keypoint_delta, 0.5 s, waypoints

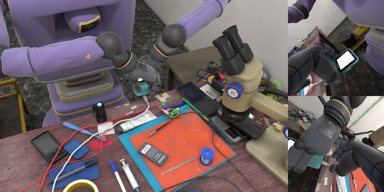R 5 595 643, -1 100 0, 100 1 9, 20, tips 17 23 106, 26 58 107, 7 58 107. L -14 636 723, -6 100 -1, 94 6 33, 47, tips 17 -10 105, 26 -72 106, 7 -72 106. Camera 1413, 0 70 72, 100 0 0

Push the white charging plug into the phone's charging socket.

R411442467495500506504500498t500499500i500500500m500500500 L498482498486499495513501505t500481497i500513498m500507499
